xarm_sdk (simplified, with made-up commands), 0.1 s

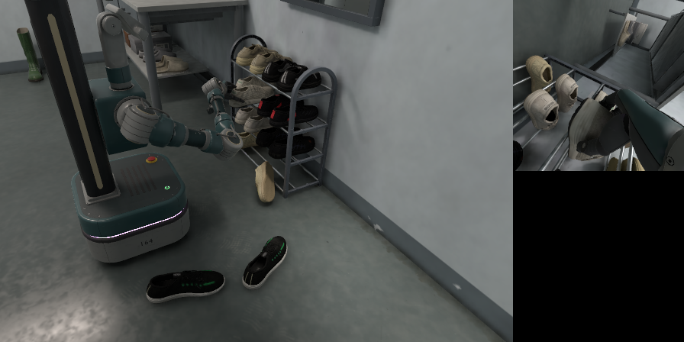R 604 234 398, 92 -1 -40, -5 99 -14, 64, tips 27 0 124, 22 82 129, 5 77 125, -13 71 122, -27 75 109. Base. Camera -106 -1195 1057, 41 71 -57, 87 -49 2
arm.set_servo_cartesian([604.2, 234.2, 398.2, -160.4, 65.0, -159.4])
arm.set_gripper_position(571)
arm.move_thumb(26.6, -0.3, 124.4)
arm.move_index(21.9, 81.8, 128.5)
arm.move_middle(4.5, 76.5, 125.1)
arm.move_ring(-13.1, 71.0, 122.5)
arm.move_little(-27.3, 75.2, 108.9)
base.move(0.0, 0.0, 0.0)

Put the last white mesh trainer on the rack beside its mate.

arm.set_servo_cartesian([644.4, 234.9, 397.8, -160.1, 65.5, -158.9])
arm.set_gripper_position(442)
arm.move_thumb(19.7, 34.9, 122.4)
arm.move_index(21.8, 70.5, 128.2)
arm.move_middle(4.3, 64.6, 121.2)
arm.move_ring(-12.0, 58.9, 118.9)
arm.move_little(-27.5, 75.9, 108.9)
base.move(0.1, 0.0, 0.0)
